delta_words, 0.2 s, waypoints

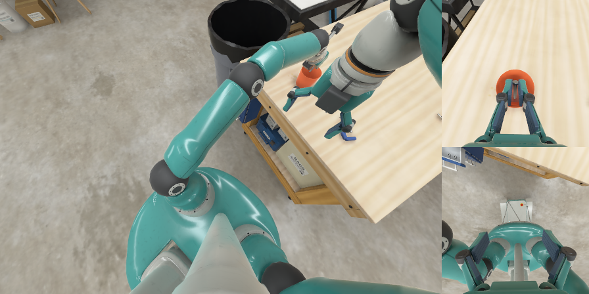R 201 299 182, 0 100 0, 75 0 -66, 96. L 421 475 581, 54 70 47, 65 1 -76, 11. Camera 1479, 0 93 36, 100 0 0

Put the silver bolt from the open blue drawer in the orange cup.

R right 0 L right 5 down 19 away 4 tipaway 0 close 11
